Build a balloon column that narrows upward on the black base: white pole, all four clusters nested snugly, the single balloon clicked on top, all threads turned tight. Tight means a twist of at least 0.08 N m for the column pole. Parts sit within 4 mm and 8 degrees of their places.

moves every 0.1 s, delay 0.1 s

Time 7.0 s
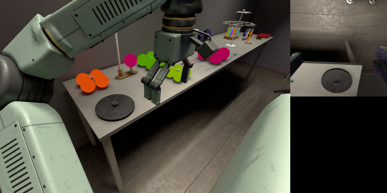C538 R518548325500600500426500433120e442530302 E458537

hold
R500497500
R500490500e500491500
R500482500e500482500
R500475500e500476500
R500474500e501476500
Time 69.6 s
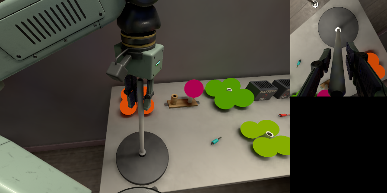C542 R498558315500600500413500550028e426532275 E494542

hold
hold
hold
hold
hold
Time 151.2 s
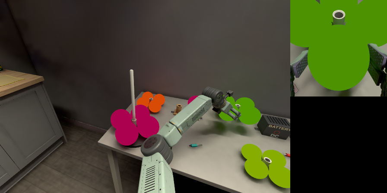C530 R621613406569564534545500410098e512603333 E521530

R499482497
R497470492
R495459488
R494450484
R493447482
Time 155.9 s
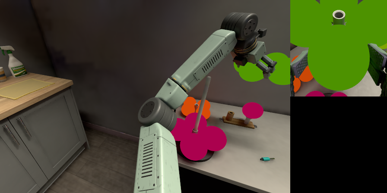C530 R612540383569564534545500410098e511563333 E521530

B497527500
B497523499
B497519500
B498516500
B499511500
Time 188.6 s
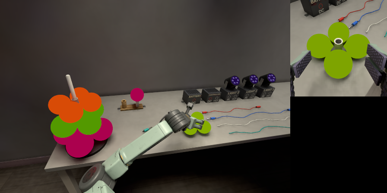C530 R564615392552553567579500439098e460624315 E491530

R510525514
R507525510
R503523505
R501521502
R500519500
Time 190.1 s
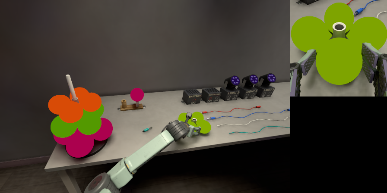C530 R567633397552553567579500438077e463632312 E491530

hold
hold
hold
R500495500
R500486500
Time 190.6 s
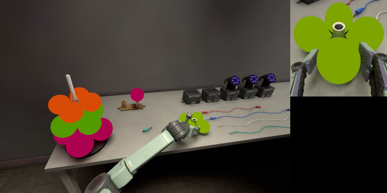C530 R567633396552553567579500438071e463632312 E491530

R500475500500500500497
R500465500
R499465500
R500472500
R501483500
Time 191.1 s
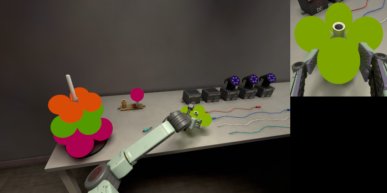C530 R567617396552553567579500438070e463624317 E491530

R500492500
hold
hold
hold
R492495499
R483488497
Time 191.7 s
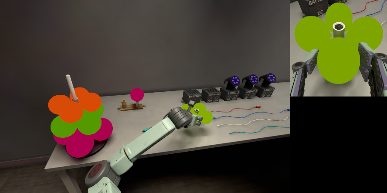C530 R567615396552553567579500438070e463622318 E491530

R470479495
R460473493
R452468492
R448464491500499500500
R448464491
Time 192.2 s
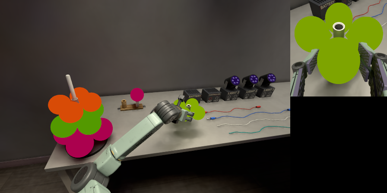C530 R548602393552553567579500439070e449618312 E491530

R447463491
R447463491
R448464491
R447464491
R448464491500499500500
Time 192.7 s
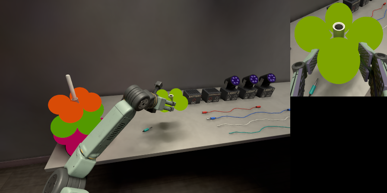C530 R521583388552553567579500439070e434609303 E491530

R446463491
R448464491
R448465491
R448464491
R448464491500499500500
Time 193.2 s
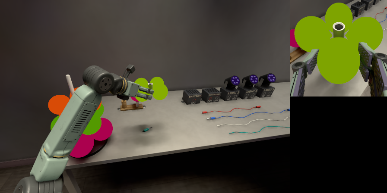C530 R493564383551553568580500440070e424599294 E491530

R448465491
R448464491e491478491
R447464491
R449465491500499500500
R447465491
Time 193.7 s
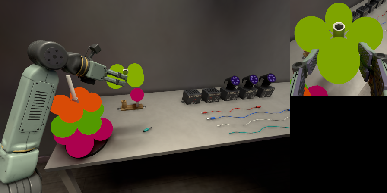C530 R466545378551553568580500440070e419587288 E491530

R447469490
R447476491
R446482491500499500500
R447489491
R449495491
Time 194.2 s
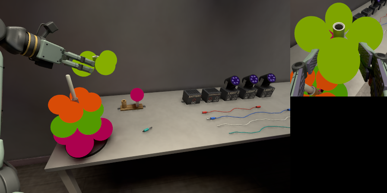C530 R438532373551553568580499441070e416575283 E491530

R449499491e498490492
R452504492e498491493
R460509494e498495494
R474514497e498505494
R490517501e498512498
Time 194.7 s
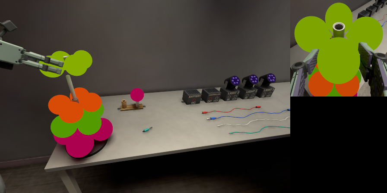C530 R414534369551553568581499441070e415572279 E491530

R498512502500499501500
R500505501
hold
hold
R501501501
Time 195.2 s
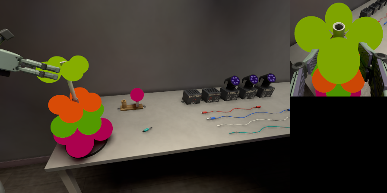C530 R412538369550553569581500441070e415575279 E491530

R501503501500500499500
R500504500
R500504500
hold
R500501500
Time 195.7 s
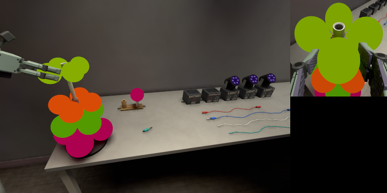C530 R413539369550553569581499442070e414576279 E491530

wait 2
R500501500
R500502500
R499503500
R499503500
R500503500
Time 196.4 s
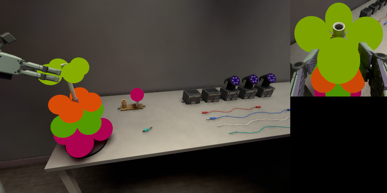C530 R412540369550553569581499441070e414577278 E491530

R500504500
hold
R500501500
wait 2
R500504500499500501500
R500509500498500502500
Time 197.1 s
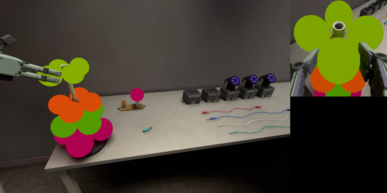C530 R413541369550553569581499441070e414578278 E491530

R500512501497500502500
R500514501
R501520500499500501500
R500526500
R500529500
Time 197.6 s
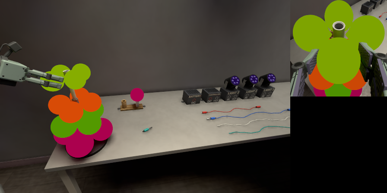C530 R413548369549556567581500441071e414582277 E491530

R500529500500500500505
R500523500
R500514500
R500510500
R500508500500500500504
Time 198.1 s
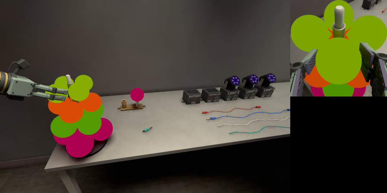C530 R413561369548556567581500442074e413593274 E491530

R500505500
hold
hold
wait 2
R500500500500500500517
hold
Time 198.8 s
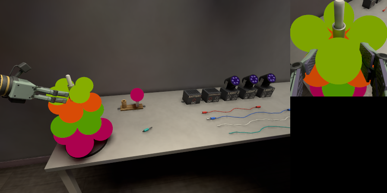C530 R413563369548556567581500442075e414594274 E491530

hold
hold
hold
hold
hold
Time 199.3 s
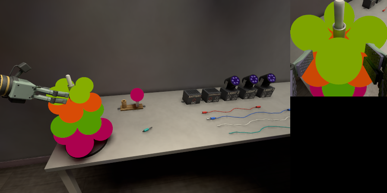C530 R413563369548556567581500442092e414594274 E491530

hold
R495495494
R490488486
R484479478500499500500e493481484
R483472478500498500527e493474485
R493467500500494500500e497470498
R509467528500490500500
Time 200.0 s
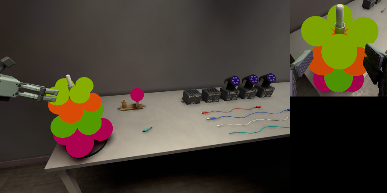C530 R406553361547556568583500444095e411585269 E491530

R520469547500488500500
R524470553500487500500
R525472552501486500500
R526472552501486500500
R528471551501485501500
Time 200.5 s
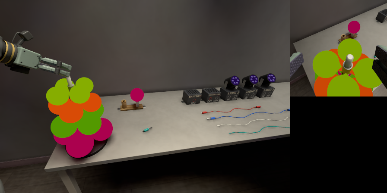C530 R417537385531556577593500463119e417569283 E491530

R529470550502484501500
R531470548502483500500e525470530
R533472547502482500500e529470530
R536484549502481500500e531475531
R536500550502481501500e530485530
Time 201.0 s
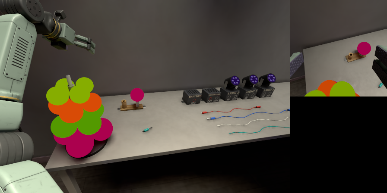C530 R431524408510556582599500488119e428555295 E491530

R533518549501483501500
R530531546501485500500
R527540542501487500500
R526546540501488500500
R528549536501489500500
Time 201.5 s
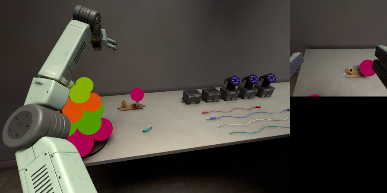C530 R448535434484555582598501519119e444554312 E491530

R530549532501489500500
R533549527501489501500
R536551524501488501500
R537550520501488500500
R538549517501488500500
